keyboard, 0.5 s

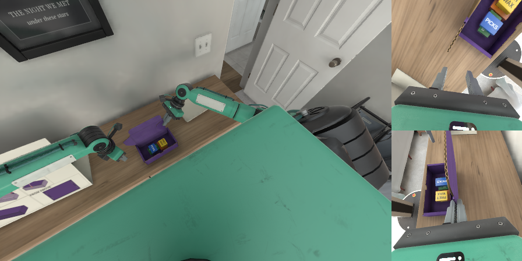R -168 648 408, -57 74 -37, -61 -7 79, 3. L -356 651 226, -4 100 6, 85 6 -53, 45. Base. Camera 767, 0 87 49, 100 0 0

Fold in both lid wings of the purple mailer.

R> x3 L> a29 r26 w71 k4 e18 l1
